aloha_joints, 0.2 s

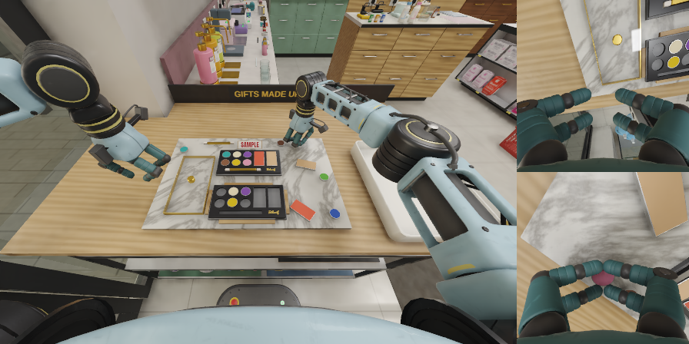R joints 87 13 -90 42 88 -87 -106, 625 -150 21, 0 0 -100, -71 71 0, 0, tips 19 -7 109, 19 8 110, -19 9 109, -19 -8 110. L joints 136 70 -119 125 110 -93 131, 374 262 157, 0 0 -100, -20 -98 0, 26, tips 19 21 109, 19 -21 109, -19 -21 109, -19 21 109. Torso joints 648. Base. Head 0 52. Camera 130 1 481, 61 0 -79, 0 -100 0
[2.370, 1.214, -2.080, 2.186, 1.921, -1.625, 2.280, 0.23, 0.019, 0.021, 0.109, 0.019, -0.021, 0.109, -0.019, -0.021, 0.109, -0.019, 0.021, 0.109, 1.512, 0.232, -1.570, 0.733, 1.540, -1.520, -1.857, 0.00, 0.019, -0.007, 0.109, 0.019, 0.008, 0.110, -0.019, 0.009, 0.109, -0.019, -0.008, 0.110, 0.648, 0.000, 0.000, 0.000, -0.001, 0.909]

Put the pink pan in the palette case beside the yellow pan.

[2.374, 1.213, -2.077, 2.184, 1.927, -1.630, 2.280, 0.23, 0.019, 0.021, 0.109, 0.019, -0.021, 0.109, -0.019, -0.021, 0.109, -0.019, 0.021, 0.109, 1.592, 0.330, -1.616, 1.012, 1.598, -1.546, -1.677, 0.00, 0.019, -0.006, 0.108, 0.019, 0.006, 0.108, -0.019, 0.006, 0.108, -0.019, -0.006, 0.108, 0.646, 0.000, 0.000, 0.000, -0.001, 0.909]
